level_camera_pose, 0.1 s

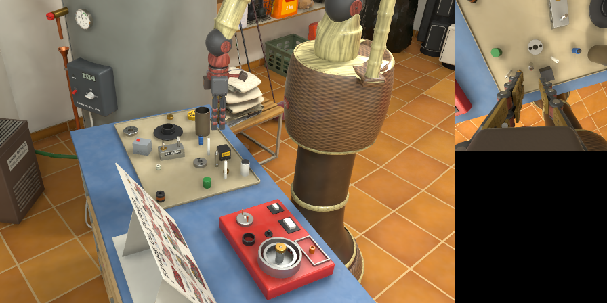R -17 804 1336, -1 100 0, -15 0 99, 28. Base. Camera 997, 1 57 82, 100 -2 0
R496701584499600500485500599028 B500500500

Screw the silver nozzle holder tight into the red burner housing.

R496703584499600500479500598028
